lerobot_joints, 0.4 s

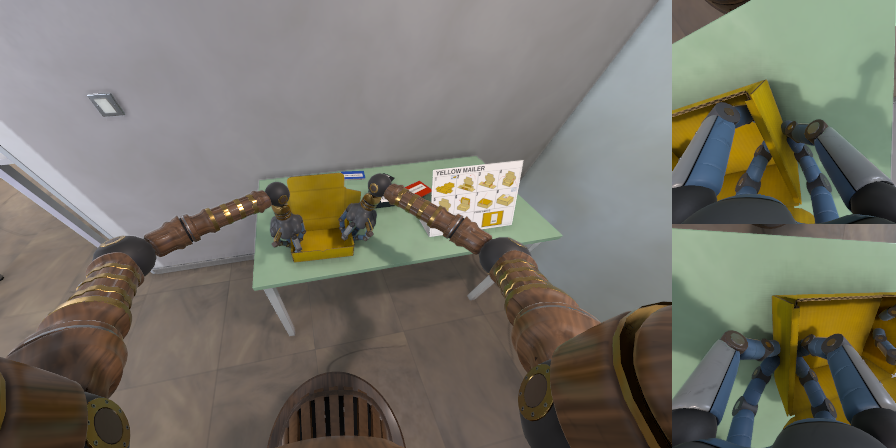R joints 41 59 -85 87 73 -80 -6, 718 -102 48, -2 33 -94, 65 72 24, 21, tips 0 -19 174, 22 6 175, 6 22 175, -13 -8 170. L joints 39 66 -96 91 67 -84 -5, 696 149 32, -1 -3 -100, -52 86 -2, 7, tips 0 6 178, 36 -2 178, 2 -20 178, -20 0 178. Torso joints 374. Base. Camera 116 -5 816, 66 -4 -75, -6 -100 0
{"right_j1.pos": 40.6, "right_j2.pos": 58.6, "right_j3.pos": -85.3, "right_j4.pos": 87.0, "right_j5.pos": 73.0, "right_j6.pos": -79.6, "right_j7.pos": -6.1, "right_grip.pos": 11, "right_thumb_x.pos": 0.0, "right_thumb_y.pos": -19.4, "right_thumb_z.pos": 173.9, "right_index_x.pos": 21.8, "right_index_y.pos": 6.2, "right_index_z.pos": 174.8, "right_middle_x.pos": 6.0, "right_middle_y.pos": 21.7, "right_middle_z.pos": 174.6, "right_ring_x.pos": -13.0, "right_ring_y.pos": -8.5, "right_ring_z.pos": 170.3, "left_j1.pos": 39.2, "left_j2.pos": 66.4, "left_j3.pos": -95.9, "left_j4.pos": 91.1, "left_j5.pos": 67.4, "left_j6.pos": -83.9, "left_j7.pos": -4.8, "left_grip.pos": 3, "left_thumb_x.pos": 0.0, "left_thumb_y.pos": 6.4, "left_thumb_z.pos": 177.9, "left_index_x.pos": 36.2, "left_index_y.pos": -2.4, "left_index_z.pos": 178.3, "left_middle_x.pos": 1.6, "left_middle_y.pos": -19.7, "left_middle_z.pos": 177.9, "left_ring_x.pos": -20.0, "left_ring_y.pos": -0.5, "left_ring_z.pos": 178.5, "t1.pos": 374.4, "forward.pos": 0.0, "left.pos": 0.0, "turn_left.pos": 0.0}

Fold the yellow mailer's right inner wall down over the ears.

{"right_j1.pos": 42.5, "right_j2.pos": 56.5, "right_j3.pos": -83.5, "right_j4.pos": 86.1, "right_j5.pos": 76.0, "right_j6.pos": -78.0, "right_j7.pos": -10.1, "right_grip.pos": 3, "right_thumb_x.pos": 0.0, "right_thumb_y.pos": -2.2, "right_thumb_z.pos": 163.4, "right_index_x.pos": -7.4, "right_index_y.pos": -7.7, "right_index_z.pos": 154.6, "right_middle_x.pos": -4.4, "right_middle_y.pos": -7.5, "right_middle_z.pos": 154.4, "right_ring_x.pos": 3.1, "right_ring_y.pos": 8.2, "right_ring_z.pos": 159.9, "left_j1.pos": 39.1, "left_j2.pos": 66.3, "left_j3.pos": -96.1, "left_j4.pos": 90.9, "left_j5.pos": 67.2, "left_j6.pos": -83.8, "left_j7.pos": -4.8, "left_grip.pos": 0, "left_thumb_x.pos": 0.0, "left_thumb_y.pos": -0.6, "left_thumb_z.pos": 173.9, "left_index_x.pos": 35.1, "left_index_y.pos": 0.8, "left_index_z.pos": 178.1, "left_middle_x.pos": -1.4, "left_middle_y.pos": -13.1, "left_middle_z.pos": 175.0, "left_ring_x.pos": -20.1, "left_ring_y.pos": -0.6, "left_ring_z.pos": 178.5, "t1.pos": 374.3, "forward.pos": 0.0, "left.pos": 0.0, "turn_left.pos": 0.0}
